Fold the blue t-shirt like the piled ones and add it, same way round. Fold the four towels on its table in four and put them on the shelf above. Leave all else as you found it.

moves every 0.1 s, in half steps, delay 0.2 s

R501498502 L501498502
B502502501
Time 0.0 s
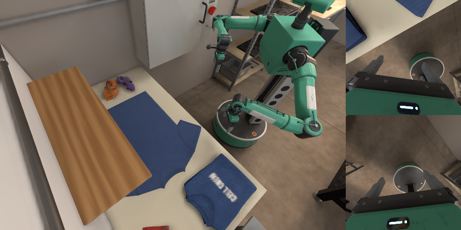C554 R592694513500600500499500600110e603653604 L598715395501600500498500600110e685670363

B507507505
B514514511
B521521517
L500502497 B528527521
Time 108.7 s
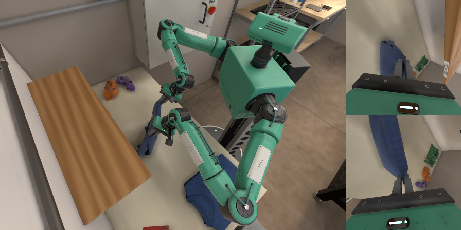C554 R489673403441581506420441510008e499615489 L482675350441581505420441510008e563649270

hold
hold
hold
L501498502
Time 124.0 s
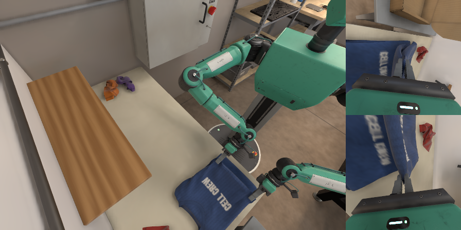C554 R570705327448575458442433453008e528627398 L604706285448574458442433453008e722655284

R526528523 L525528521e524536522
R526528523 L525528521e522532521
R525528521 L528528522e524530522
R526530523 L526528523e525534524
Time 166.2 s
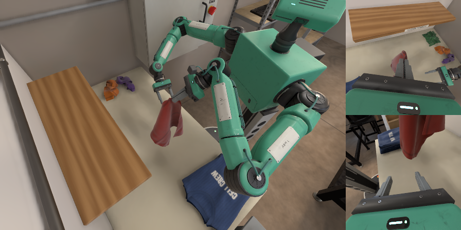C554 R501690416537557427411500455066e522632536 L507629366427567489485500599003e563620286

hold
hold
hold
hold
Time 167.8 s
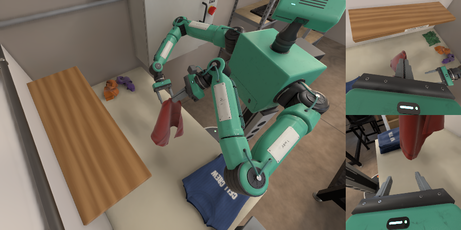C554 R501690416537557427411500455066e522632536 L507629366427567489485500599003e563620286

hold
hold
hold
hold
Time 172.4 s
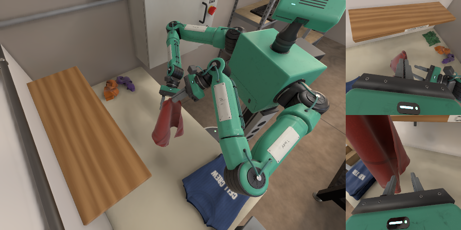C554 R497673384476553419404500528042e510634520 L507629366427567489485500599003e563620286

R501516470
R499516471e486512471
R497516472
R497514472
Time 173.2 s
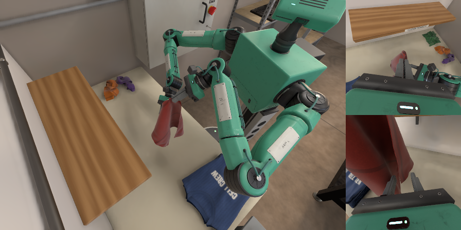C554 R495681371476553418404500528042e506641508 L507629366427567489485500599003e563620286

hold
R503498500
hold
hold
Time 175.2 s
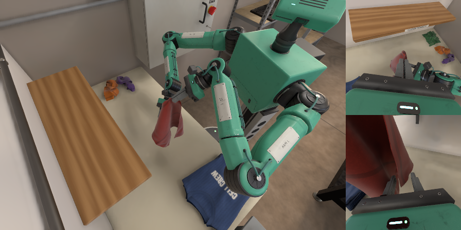C554 R495682369476553418404500528042e505642506 L507629366427567489485500599003e563620286

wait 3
R504498502500500500490
R504496502500500500479
R505496504
R504496505500500500490
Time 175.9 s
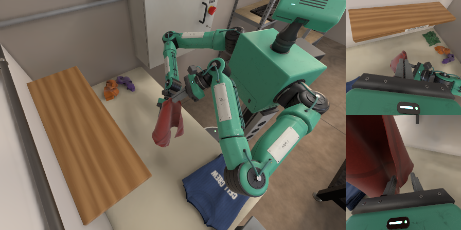C554 R495682370476553418404500528021e505642507 L507629366427567489485500599003e563620286

R502496503
R502496503500500500489
R505496504
R505496504
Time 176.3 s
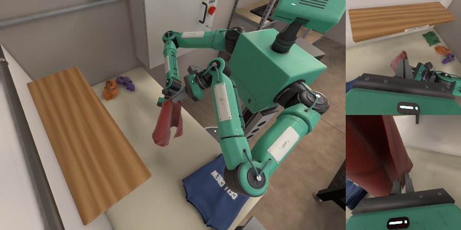C554 R495681370476553418404501528002e505642507 L507629366427567489485500599003e563620286

hold
hold
hold
hold
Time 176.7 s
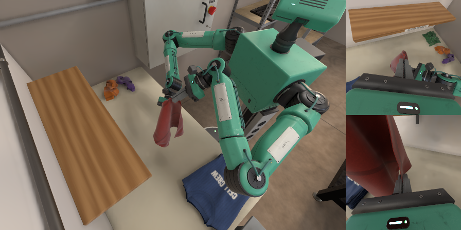C554 R495681371476553418404501528002e506642508 L507629366427567489485500599003e563620286

hold
hold
hold
hold
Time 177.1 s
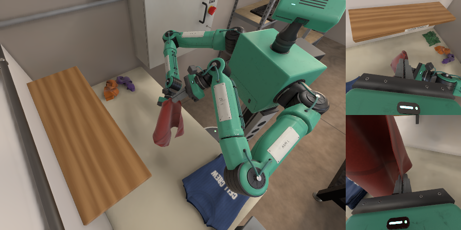C554 R495681371476553418404501528002e506642508 L507629366427567489485500599003e563620286

hold
hold
hold
hold
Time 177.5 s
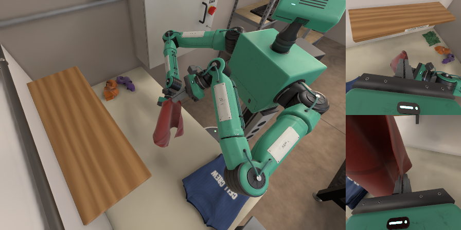C554 R495681371476553418404501528002e506642508 L507629366427567489485500599003e563620286

hold
R498492514506496505500 L508502494494510502500
R495488528511492509500 L515504489488518501500
R495486534514490509500 L519506489487522499500
R498486531514490509500 L517508490487522499500
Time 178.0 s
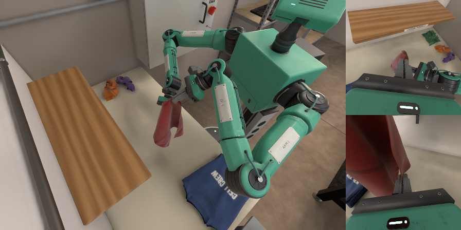C554 R494680374477555420403496525002e505637510 L508629365426567491491505600003e565620283

R497486530514488509500 L516510491486522501500
R497486530514488509500 L516510491486522501500
R498484531514488509500 L516510491487522499500
R499484530515490511500 L517510493487522499500
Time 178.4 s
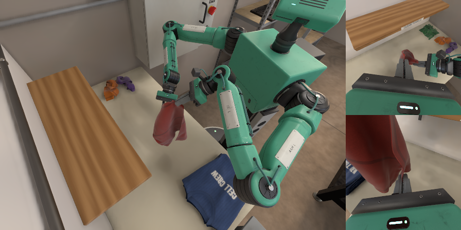C554 R493677381479561424402488517002e505627514 L511632363425566496508515599003e570621278

R501484529515490511500e501456509 L517512493487522499500
R503484528514488509500e503456510 L515514494487520499500
R503484528514488509500e503460510 L515514497486520501500
R503484528514490509500 L515514497486522501500
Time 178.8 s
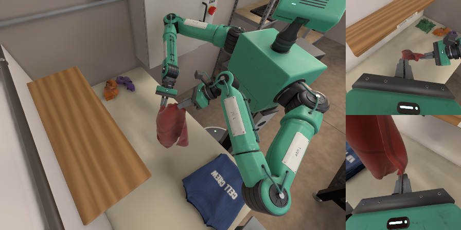C554 R493674387480568429402479507002e506617517 L514634361425566502523524594003e576621273

R504482526514490509500 L515512497487522499500
R506482525514488509500 L513514498487522499500
R508482524516488508500 L513516498490522497500
R508482524518490504500 L514516499491522491500
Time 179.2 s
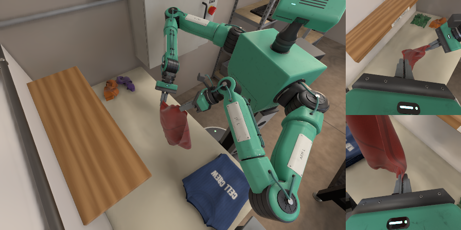C554 R493671393481573435404472497002e508611520 L517638361426567507538533586003e581622270

R509482526520490503500 L513516501493522490500
R510480525521490505500 L513518501495522489500
R510480525521490505500 L513520501493522487500e518498487
R510480525518490504500 L514520502493522487500e515492489
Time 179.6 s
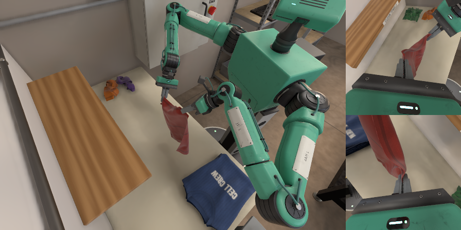C554 R494668398483580443405470487002e508606520 L519641361431571514552534578003e584622268

R512480523518490504500 L514520502492522489500e511496492
R512478523520490503500 L514522502492522489500
R514476522520490503500 L515526504493522487500
R514478522520490503500 L515526504495522489500
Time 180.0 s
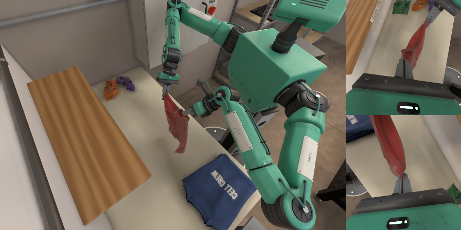C554 R496663403484587453408470476002e509601520 L521646361441578520567533567003e587621266

R515478524521490505500 L514526505495522489500
R516476523519490506500 L514526505493522487500
R518476522518490504500 L515526507492522489500
R517478520517490503500e502472489 L513526508493520490500
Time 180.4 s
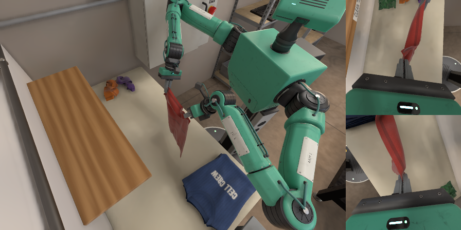C554 R499658409484593466411472463002e510594519 L524653362453585526581529552003e588622265

R512484513511494502500 L508516504
L504504502499504498500
L503498500
hold
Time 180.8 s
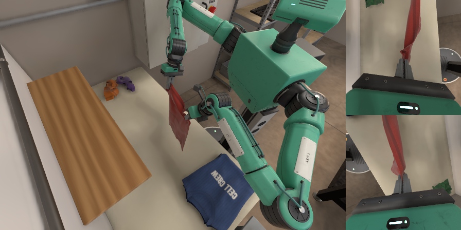C554 R501655411484595473414474457002e510590518 L525656363460587528586526543003e587624266

hold
hold
hold
L501498502
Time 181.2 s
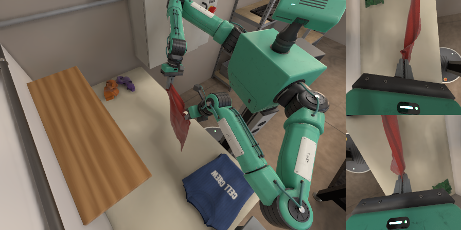C554 R501655411484595473413474457002e510590518 L525656363460587527586526543003e587623266

hold
hold
hold
hold
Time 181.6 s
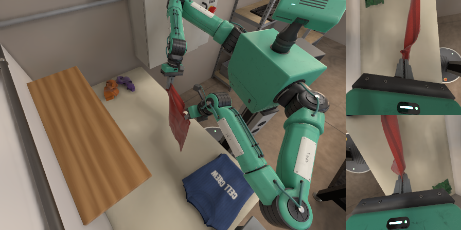C554 R501655411484595473413474457002e510590518 L525656363460587527586526543003e587623266

hold
hold
hold
hold
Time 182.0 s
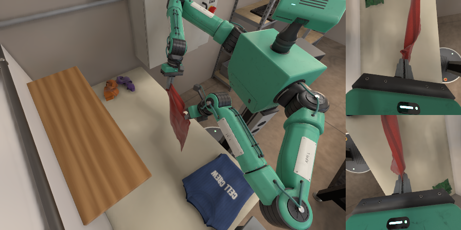C554 R501655411484595473413474457002e510590518 L525656363460587527586526543003e587623266

hold
hold
hold
hold
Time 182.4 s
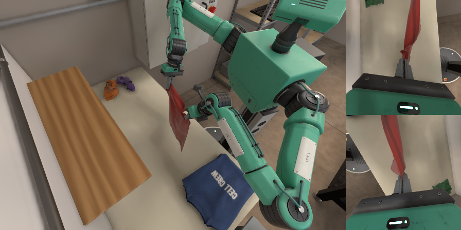C554 R501655411484595473413474457002e510590518 L525656363460587527586526543003e587623266

hold
hold
hold
hold
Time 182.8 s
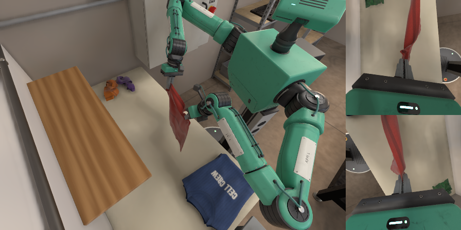C554 R501655411484595473413474457002e510590518 L525656363460587527586526543003e587623266

hold
hold
hold
R511514512502498496500 L517508500502500496500
R518532522504498492500 L532520499504500492500
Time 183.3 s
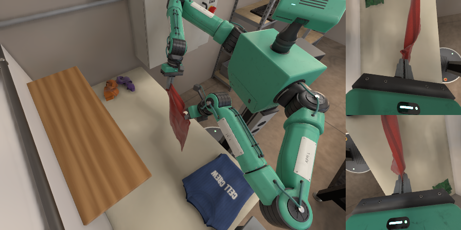C554 R501655411484595473413474457002e510590518 L525656363460587527586526543003e587623266

R518542524506498491500 L533526498505500489500
R511542519506500491500 L526530496505500489500
R499544513504500492500 L510534493
R487542502 L493536490501500494500
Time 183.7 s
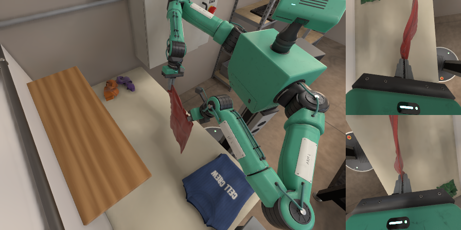C554 R504662415490597476413480456002e510595520 L530661363465589530588520544003e591627264

R478538494e488512487 L481536487
R472534485500500500500e484508477 L473534483
R468528483 L469530481
R468526483 L469528481
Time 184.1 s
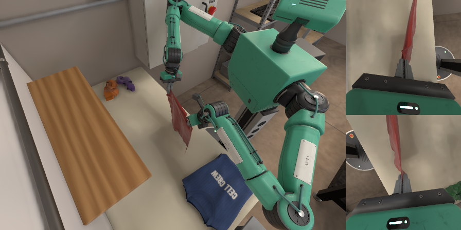C554 R500671415492597477412483455002e508598517 L528669361468589531588516544003e592631264

R468528483 L469530481
R468528483 L467530482500500503500
R468528483498500501500 L467530482
R467526485498502504500 L467528482497500502500
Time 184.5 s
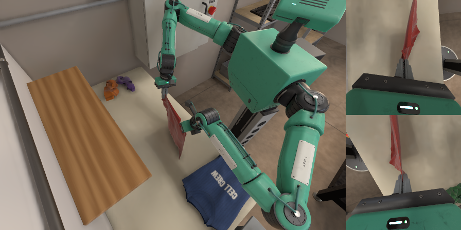C554 R493678411493597478412483455002e505601512 L521676357468589531588517544003e592634264

R469526485 L467528482
R469524485e487508475 L467528482498500501500e492508506
R468524483498500501500 L466528480500500503500e494506505
R466524483 L463528480
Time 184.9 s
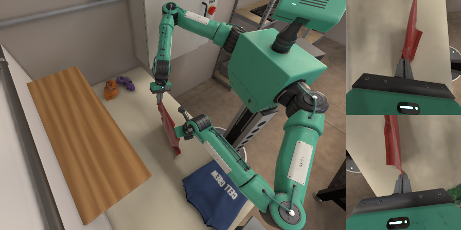C554 R486684408491597477412482456002e502604508 L513682353467589531588518543003e591636266

R466526483498502504500 L466526480
R467526485 L467528482497502502500
R468526486 L467530482
R468526483500500503500 L467530482497500502500
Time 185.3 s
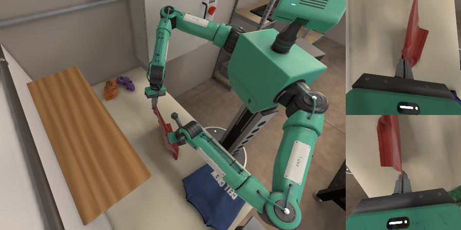C554 R479690404490597476412480457002e500607503 L505689349466589531588519543003e590638267

R468528483498500504500 L466530480497500502500
R468526483498502504500e490516473 L466530480495500504500
R469526485498502504500e491512474 L467530482
R468526486498500504500 L468530483495498504500
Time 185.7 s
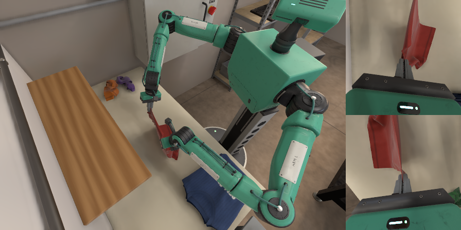C554 R472697400488596475412479457002e498611498 L498696345465589529588521542003e588641269

R468528483496500505500 L468530483
R468528483 L467530482495500504500
R467526485498500504500 L467530482495500504500
R469526485498500504500 L467530482495500504500
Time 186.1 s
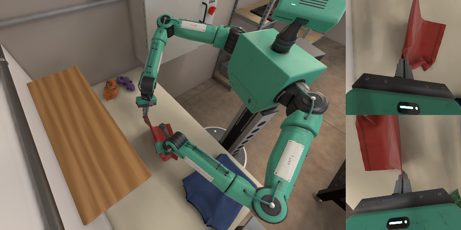C554 R466703397486596474412476458002e497614494 L492702342463589527588524542003e586643271

R469528485499502506500 L467532482495500504500
R469528485499502506500 L469532481
R469528485498500504500 L470530482496500505500e485510516
R469528485496500505500 L468532483e481508518
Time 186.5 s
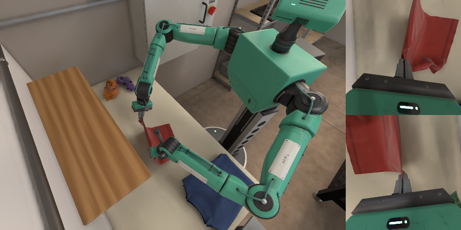C554 R458710393483595474413473459002e495620487 L483710338461589525587527540003e582647275

R469528485 L467532482495500504500
R471526487498502504500 L471528484
R481514491 L485518489
hold
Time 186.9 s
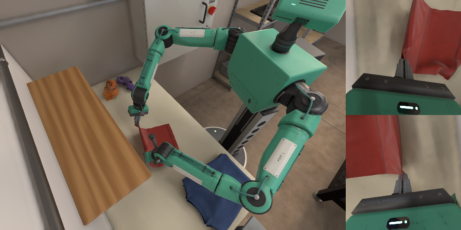C554 R451717390481594472413471459002e495625482 L476717335459588523587530539003e579649279

L502496499
hold
hold
hold
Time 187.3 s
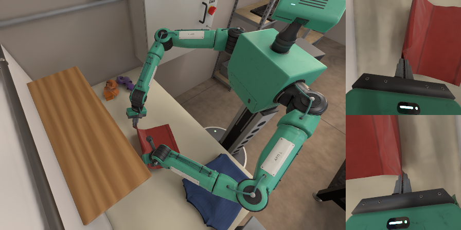C554 R449718389480594472413470460002e495626481 L475719334459588523587530540003e578650279

R516492501498500504500e500490503 L512492499495500504500
R531486502496502508500e499482508 L524488500493500507500
R540484504496502508500 L532486499491500509500
R540486504496502508500 L533488498493500507500
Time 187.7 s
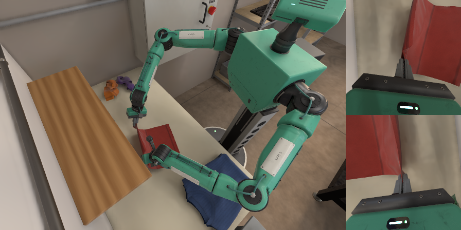C554 R451718389478593471414468460002e495623482 L476719334458588522586532539003e580649277

R540490504496504508500 L530492501493502507500
R538492505496504508500 L530496501492502506500
R536494506496502508500 L531496502492500506500
R539496506497502510500 L532496504491500509500
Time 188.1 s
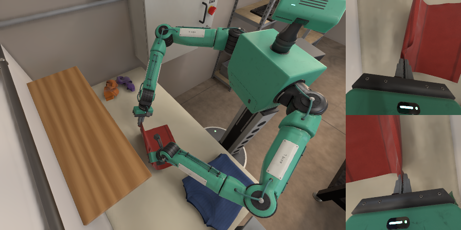C554 R459716390472591469415461464002e495622487 L483717334453586518585539536003e585649274

R539496506495504511500 L532496507491502509500
R539498509494504509500 L534498505491500509500
R537500510497502510500 L532500507491500509500
R535502511498502511500e504514509 L530504508491498509500
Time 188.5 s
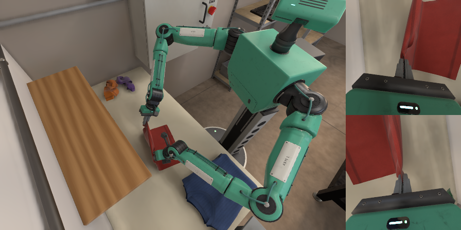C554 R467715391465588467417454467002e497624491 L489716335448585513583546533003e590650271

R533506511498502511500e505520511 L530508508491498509500
R533510511497502510500e507524513 L533512508491498509500
R534514513497502510500e507528510 L531514509491498509500
R533516511497502510500e507528510 L530516511493496507500
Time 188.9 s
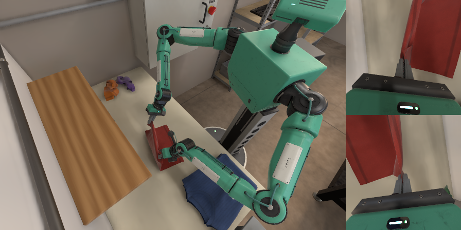C554 R474717393458584467421448469002e498628494 L496718337443582507579553531003e594653270

R531520512497502510500e507530507 L528518512493496507500
R528518512498502511500e507530507 L527520510491498509500
R531520512498502511500e508532504 L529522509490498507500
R530520511498502511500 L527520507490498507500
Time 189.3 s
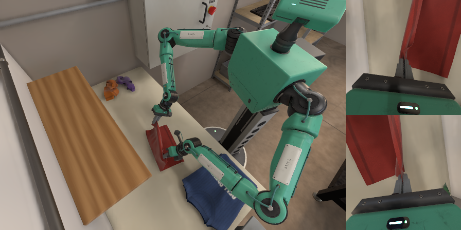C554 R480721395452580465424442471002e499635496 L502722339438579502575559529003e597658271

R527520510497502510500 L526522508493498507500
R527522510497502510500 L524522510493498507500
R527524510499504508500 L523524508493496507500
R526524508499504508500 L522526506492496506500
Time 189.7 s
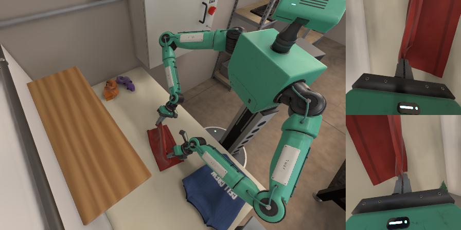C554 R486725397445576465428436473002e502642497 L507727341434575497572564526003e600664273

R524526510499502508500 L522528506494498505500
R524528510499502508500 L522528506495498506500
R524526510500502507500e509528491 L522526506495498506500e508520511
R524526510499502506500e507524490 L522526506495498506500e505518511
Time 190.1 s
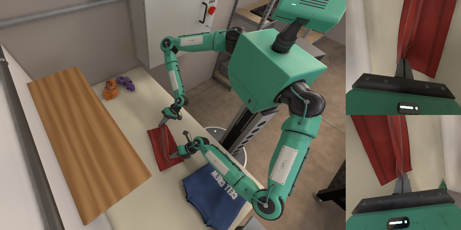C554 R491731399440572466432431475002e504649497 L511732342431572492569568524003e603669275

R523526508499502506500 L522528506496498505500
R523524508 L522526506498498504500
R516514505500500503500 L516514505
L507504503498500501500
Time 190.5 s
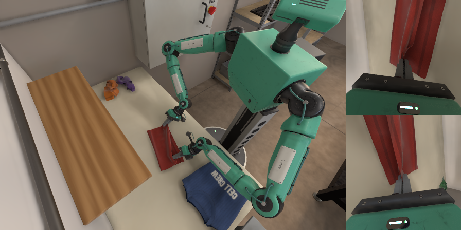C554 R496737401437570466434429476002e506654496 L516739344428569489566572523003e605673277

hold
L502498499
hold
L504498499
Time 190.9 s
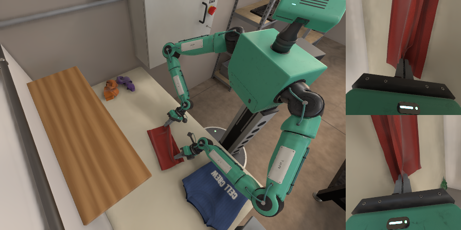C554 R497739401436569466435428477002e506655496 L517740344428568489565572523003e606674277

R498498501 L508498501
L511498502
R497498500 L511498502
hold
L504500499
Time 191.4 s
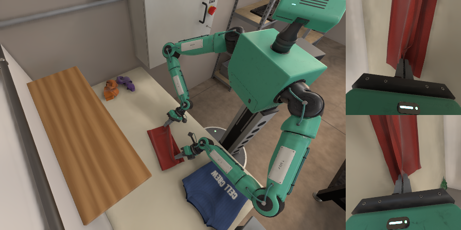C554 R497739401436569466435428477002e506655496 L518740345428568489565572523003e606674277

hold
hold
hold
R501498502498500501512 L503498500500500500512
hold
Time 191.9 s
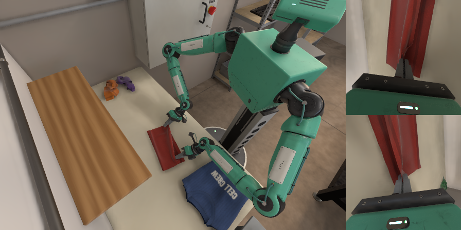C554 R496739401436569466435428477002e506655496 L519740345428568489565572523003e607674277

hold
hold
hold
hold
